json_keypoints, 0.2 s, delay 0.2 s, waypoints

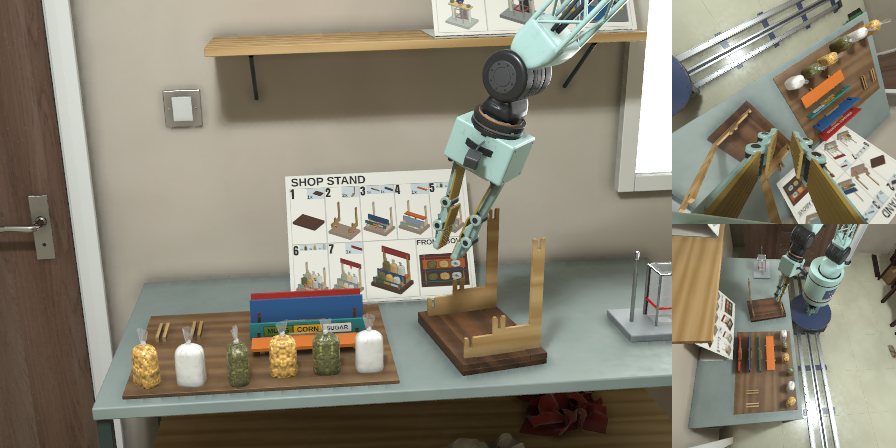R 248 -598 240, 13 -34 -93, 41 -83 36, 27. Base. Camera 1064 609 743, -41 -86 -31, -90 44 -3
{"arm": {"points": [232.4, -556.3, 351.5, 237.8, -578.0, 231.3, 257.3, -617.3, 248.5]}, "base": [0.0, 0.0, 0.000]}

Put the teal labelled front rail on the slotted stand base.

{"arm": {"points": [326.8, -665.2, 290.7, 351.3, -682.1, 172.1, 350.7, -726.6, 187.7]}, "base": [0.2, 0.0, 0.000]}
